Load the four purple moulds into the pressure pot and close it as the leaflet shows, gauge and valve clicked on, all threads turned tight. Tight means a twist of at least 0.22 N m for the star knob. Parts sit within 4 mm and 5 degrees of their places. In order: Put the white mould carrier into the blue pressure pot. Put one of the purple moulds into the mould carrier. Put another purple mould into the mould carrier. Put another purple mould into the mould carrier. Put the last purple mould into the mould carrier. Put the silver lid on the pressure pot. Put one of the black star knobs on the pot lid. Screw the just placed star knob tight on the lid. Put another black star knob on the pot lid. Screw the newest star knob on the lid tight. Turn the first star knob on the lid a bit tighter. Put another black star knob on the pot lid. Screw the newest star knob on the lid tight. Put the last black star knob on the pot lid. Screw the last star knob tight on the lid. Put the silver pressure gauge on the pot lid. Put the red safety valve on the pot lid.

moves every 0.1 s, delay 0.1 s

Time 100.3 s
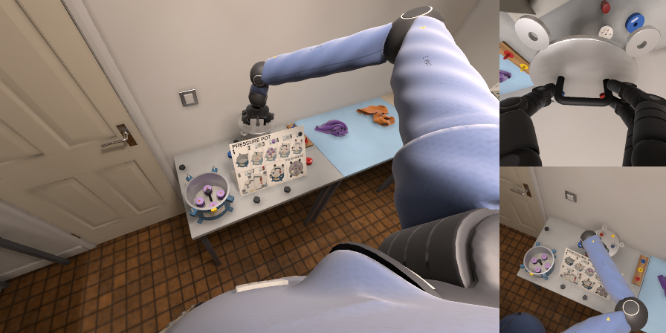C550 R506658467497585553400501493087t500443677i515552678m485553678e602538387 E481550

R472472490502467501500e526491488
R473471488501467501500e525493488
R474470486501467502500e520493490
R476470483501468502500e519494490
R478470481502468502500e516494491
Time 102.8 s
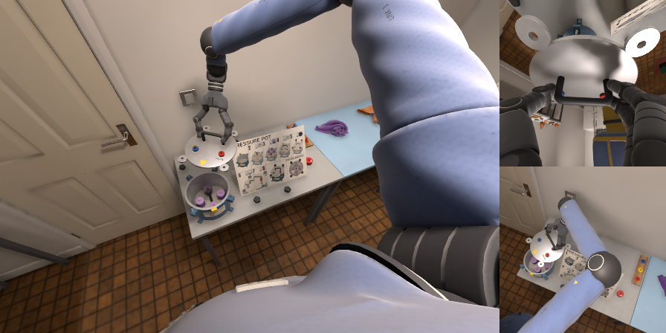C550 R458637404494584447599500488087t500443677i515552678m485553678e551510391 E481550

R479533473499469500500e423522500
R478538471499471499500e423524496
R478543470499475499500e429524493
R479544472500481499500e446534496
R483543477500489499500e462541499
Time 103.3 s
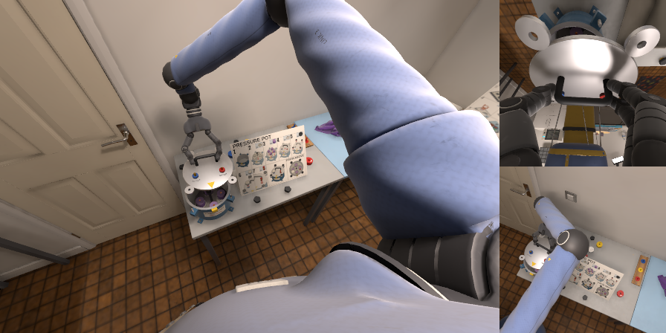C550 R448659390520584450593500536087t500443677i515552678m485553678e519522390 E481550

R487539482500495500500e475538500
R492528488e482527499
R495517493e486518498
hold
R499499498
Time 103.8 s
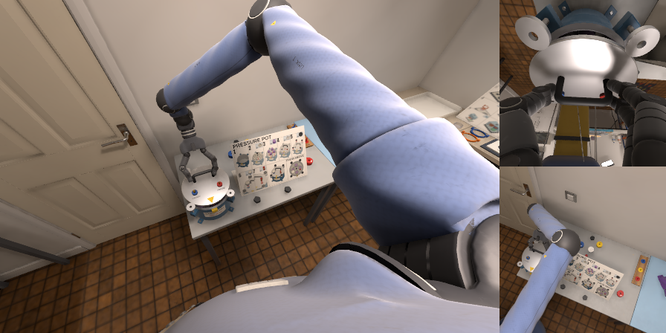C550 R444674384522584451591500541087t500443677i515552678m485553678e512534391 E481550

hold
R500496499499500499500
hold
hold
hold
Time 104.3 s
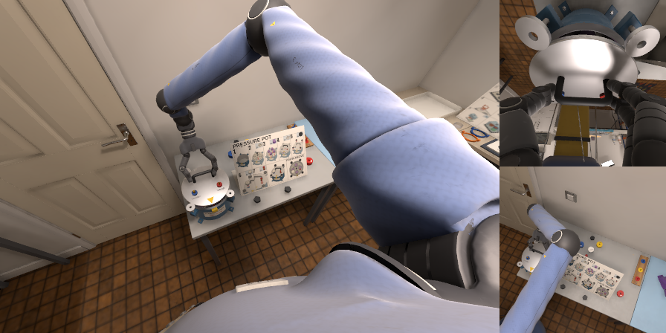C550 R444674384522584451591500541087t500443677i515552678m485553678e512534391 E481550

hold
R500497500
R500497500498500499500
hold
hold
R499498499
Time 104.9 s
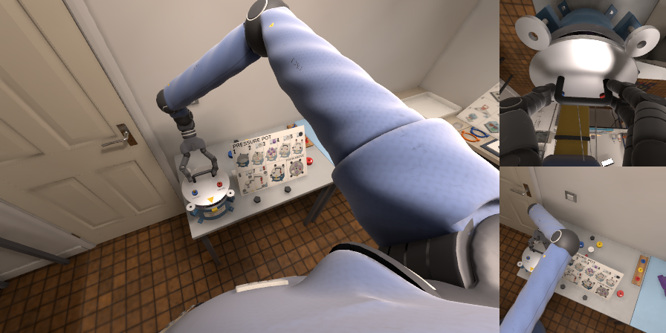C550 R444674385522584450591500540087t500443677i515552678m485553678e511535390 E481550

R499500499499499498500
R499501499
hold
R499498499
R500497499
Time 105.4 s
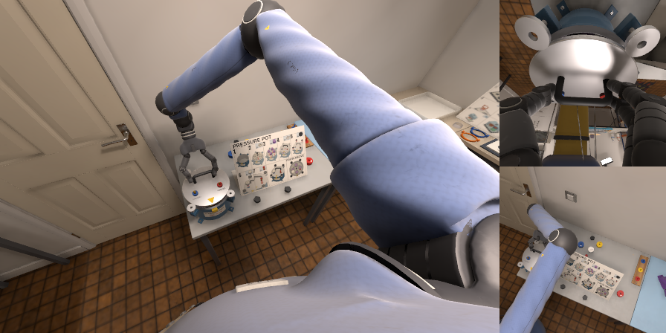C550 R444675385524583450591499541087t500443677i515552678m485553678e509536390 E481550

hold
hold
hold
R499498499
R499501499
R500503499
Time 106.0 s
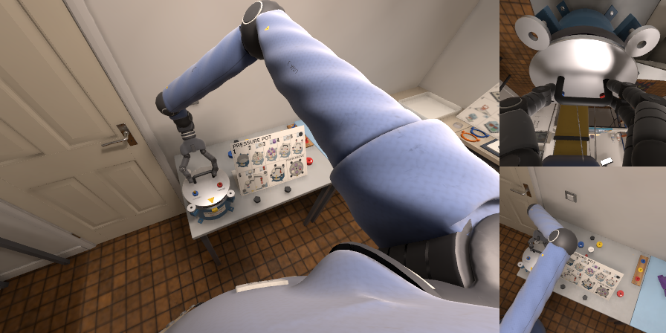C550 R444676385524583450591499541087t500443677i515552678m485553678e509536390 E481550

R500502499
R500502499
R499502498
R500502498
R500501499
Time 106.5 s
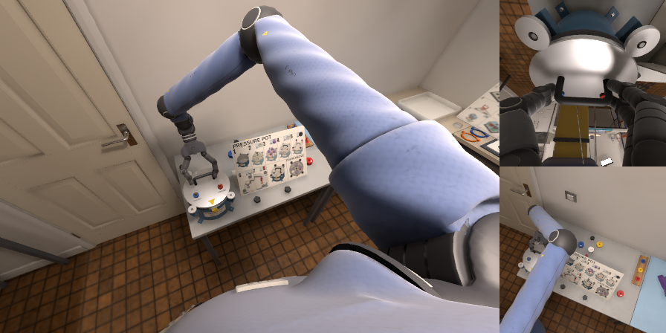C550 R444679385524583450591499541087t500443677i515552678m485553678e508538390 E481550

R500502500
R499502499
R499502499
R500502499
R500502499
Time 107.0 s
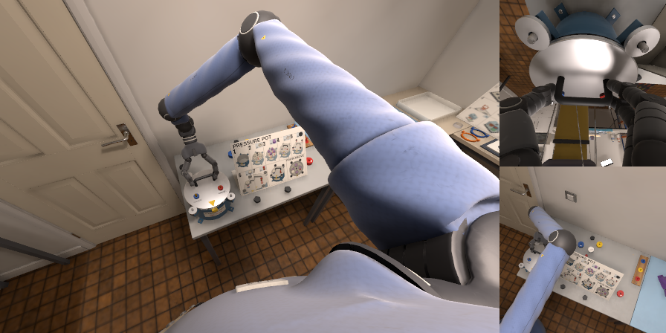C550 R444683385524583450591499541087t500443677i515552678m485553678e507541390 E481550

R500502499
R499501499
R499496499
hold
hold
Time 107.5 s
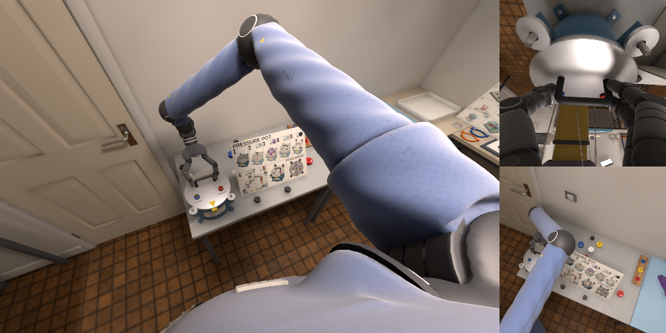C550 R444684385524583450591499541087t500443677i515552678m485553678e506542390 E481550

hold
hold
hold
R500499498500500500500t500529496i500478498m500476496
Rt500512500i500491500m500490499
Rt500499500i500501500m500501500
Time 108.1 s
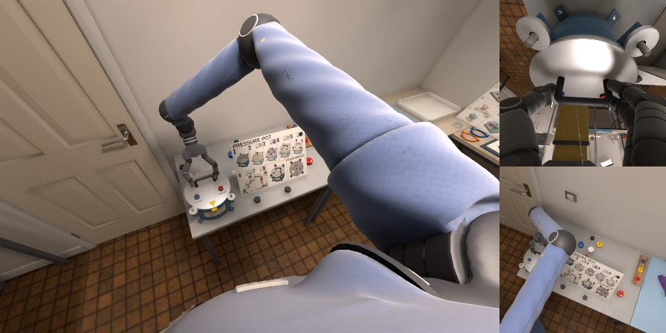C550 R444684385524584450591499541088t500442677i515552678m485553678e507542390 E481550

R500499498t500498500i500502500m500502500
Rt500497500i500503500m500503500
Rt500497500i500504500m500503500
Rt500490500i500513500m500511500
Rt500493500i500514500m500512500
Rt500496500i500510500m500507499
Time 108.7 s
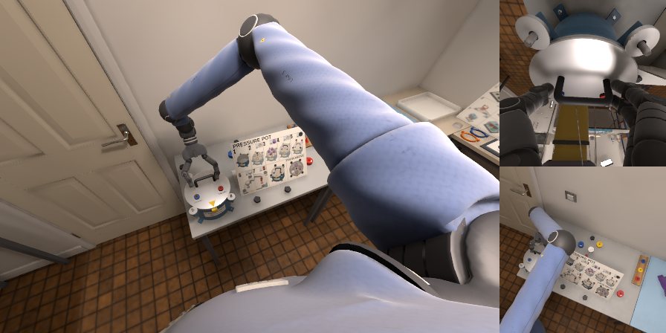C550 R444684385524583450591499541105t500434677i515562678m485562679e507542390 E481550

Ri500502500
Rm500499500
Ri500498500
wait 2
R499491500
R499482501
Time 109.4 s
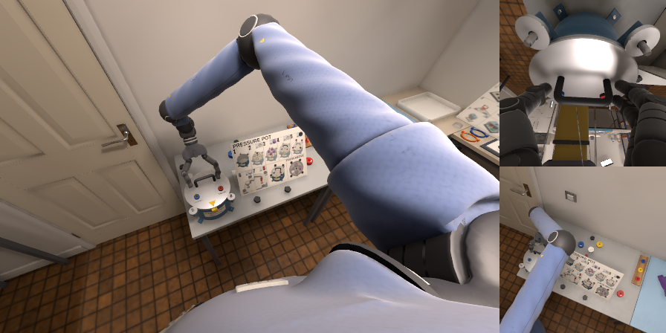C550 R444684385524583450591499541111t500433677i515566678m485566678e507542390 E481550

R502470500
R507465496t500504500i500495501m500497500
R518467491502499501500t500511500i500487501m500489500
R530476485503498502500t500511500i500487500m500489500
R543487486506495504500t500508500i500489500m500489500
